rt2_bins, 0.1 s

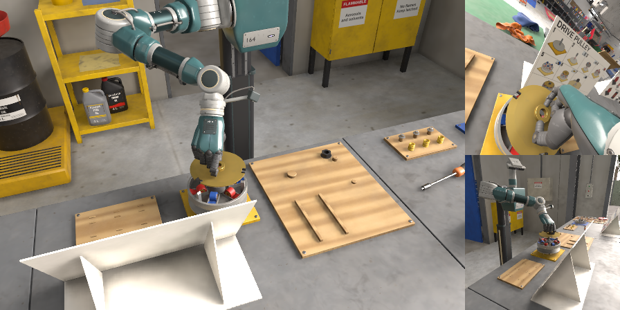R 559 -310 996, 0 0 -100, 88 -48 0, 17, tips 17 25 107, 17 70 107, 6 45 63, -10 43 56, -22 42 51. Base. Camera 1333 -544 1670, -74 27 -62, 36 93 -3

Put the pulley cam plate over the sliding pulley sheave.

0 128 127 127 130 128 129 249 128 128 128 128 128 128 128 128 128 128 128 128 128 128 128 128 128 128
